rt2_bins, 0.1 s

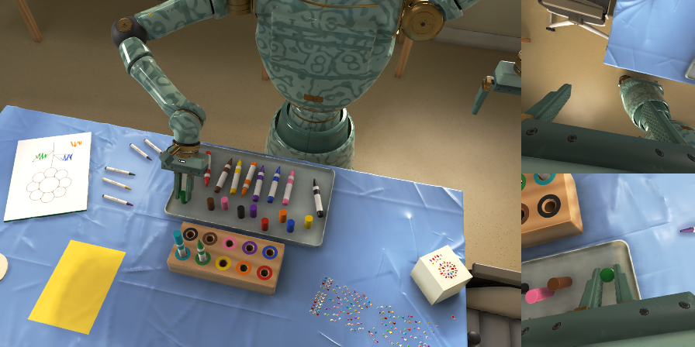R 574 -277 33, 50 0 -87, -1 -100 0, 18. L 363 440 304, 0 0 -100, 0 -100 0, 110. Base. Camera 1195 73 1046, -58 -13 -80, -23 97 1

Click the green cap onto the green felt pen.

0 128 128 129 128 128 128 254 128 128 128 128 128 128 0 128 128 128
